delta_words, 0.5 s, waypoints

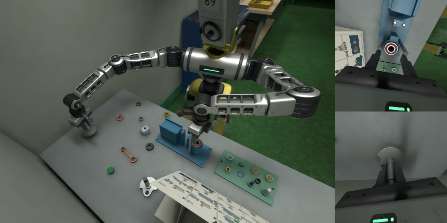R -502 694 530, -17 98 6, -36 0 -93, 20. L 103 615 388, 0 100 0, 57 0 82, 55. Base. Camera 764, -4 75 66, 100 5 0

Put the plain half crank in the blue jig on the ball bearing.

R right 76 up 33 near 25 tipnear 7 cw 13 tipright 13 close 20 L left 2 up 50 near 18 tipaway 7 cw 5 tipleft 14 open 40 B500500500
